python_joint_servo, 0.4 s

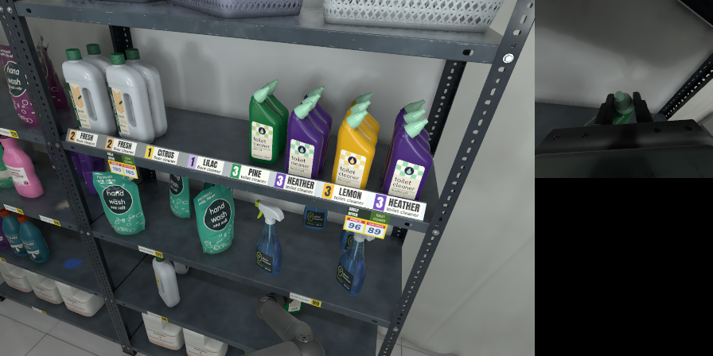R joints 50 104 56 84 -20 -59 -84, 747 -152 194, 93 -29 -21, -17 -87 45, 30. Torso joints 470. Base. Camera -145 -289 1240, 80 26 -54, 33 -94 3
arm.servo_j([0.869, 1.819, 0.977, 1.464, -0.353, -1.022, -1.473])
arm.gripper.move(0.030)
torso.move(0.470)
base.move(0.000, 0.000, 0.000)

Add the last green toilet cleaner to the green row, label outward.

arm.servo_j([0.877, 1.799, 0.981, 1.490, -0.339, -1.031, -1.481])
arm.gripper.move(0.020)
